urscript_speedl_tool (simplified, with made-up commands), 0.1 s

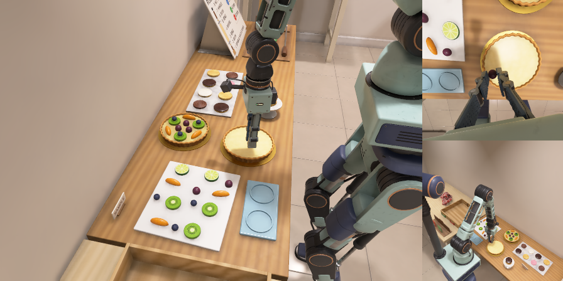R 123 594 699, 0 100 0, -6 0 100, 21. Base. Camera 678, 0 65 76, 100 -1 0

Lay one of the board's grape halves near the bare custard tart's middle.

speedl(in_tool([-0.065, 0.118, 0.017, 0.06, 0.05, -0.22]), a=5)
rq_move(218)
set_base([0.000, 0.000, 0.00])
